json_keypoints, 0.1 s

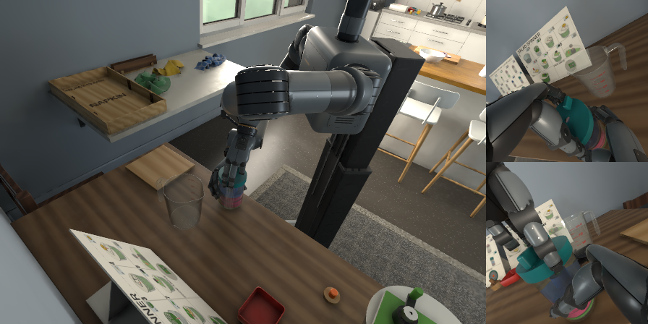R 361 156 59, -33 84 -43, 93 36 0, 79, tips 17 -1 125, 28 94 125, 6 95 125, -17 93 121. L 360 159 140, 0 -1 -100, -32 -95 0, 85, tips 18 4 124, 28 -97 125, 6 -97 125, -14 -43 56. Base. Camera 436 794 747, -12 -75 -65, -99 8 10
{"right": {"points": [400.2, 54.8, 110.6, 314.8, 137.7, 58.8, 407.3, 173.5, 58.6], "thumb": [16.5, -1.5, 124.7], "index": [27.9, 93.6, 124.8], "middle": [5.6, 94.9, 124.7], "ring": [-16.7, 92.8, 121.2]}, "left": {"points": [359.4, 159.9, 259.5, 342.9, 109.5, 139.8, 376.5, 208.9, 139.3], "thumb": [18.2, 4.1, 124.2], "index": [28.2, -97.1, 125.1], "middle": [5.6, -97.4, 124.7], "ring": [-13.5, -42.5, 56.1]}, "base": [0.0, 0.0, 0.000]}

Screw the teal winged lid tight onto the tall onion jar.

{"right": {"points": [403.0, 55.5, 110.4, 321.8, 138.9, 59.1, 399.5, 171.7, 58.8], "thumb": [14.3, 36.5, 123.8], "index": [25.8, 66.4, 123.0], "middle": [5.6, 80.2, 123.8], "ring": [-16.6, 85.3, 121.0]}, "left": {"points": [358.8, 160.1, 260.0, 343.9, 117.2, 140.2, 374.5, 201.7, 139.8], "thumb": [12.6, -39.7, 122.2], "index": [28.1, -77.9, 126.7], "middle": [5.6, -77.1, 122.9], "ring": [-13.5, -42.6, 56.0]}}
